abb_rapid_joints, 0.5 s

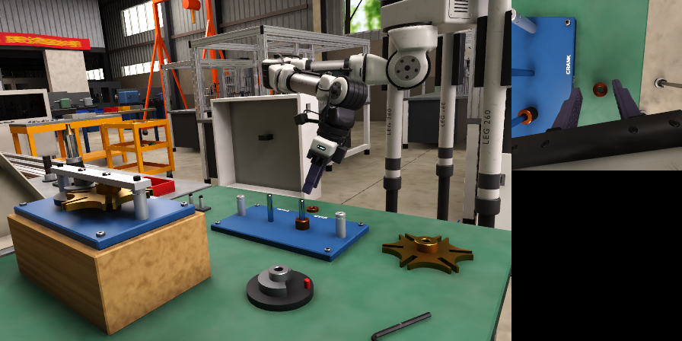R joints 53 94 -101 141 69 -98 -39, 584 16 864, 24 -31 -92, -79 -61 -1, 46. Torso joints 637. Base. Camera 1079 691 1091, -45 -87 -22, -88 47 -7
MoveAbsJ [53.5,93.6,-100.9,141.2,68.8,-98.0,-39.5], vmax, fine, tool0;
g_MoveTo 45.7;
Set_torso [637.2];
Set_base [0.0,0.0,0.0];

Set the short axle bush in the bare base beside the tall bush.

MoveAbsJ [53.2,92.3,-103.9,140.6,65.9,-97.0,-39.3], vmax, fine, tool0;
Set_base [-0.3,0.0,0.0];
